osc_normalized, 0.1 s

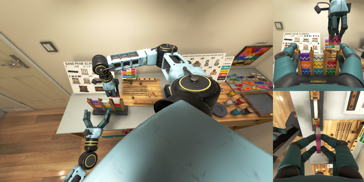R 417 -199 278, -5 -5 -100, 66 -76 0, 6, tips 18 -11 131, 19 11 131, -19 12 130, -19 -11 130. L 398 -53 249, 65 -75 9, -75 -66 0, 110, tips 19 63 131, 19 -63 131, -19 -63 131, -19 63 131. Base. Head -49 55. Camera 101 -54 761, 37 -43 -82, -75 -66 0

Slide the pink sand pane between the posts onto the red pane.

[0.003, 0.009, -0.009, 0.000, 0.000, 0.000, 1.00, 0.000, 0.000, 0.000, 0.000, 0.000, 0.000, 0.000, 0.000, 0.000, 0.000, 0.000, 0.000, 0.000, 0.000, 0.000, 0.000, 0.000, 0.000, -0.96, 0.000, 0.000, 0.000, 0.000, 0.000, 0.000, 0.000, 0.000, 0.000, 0.000, 0.000, 0.000, 0.000, 0.000, 0.000, 0.000, 0.000]
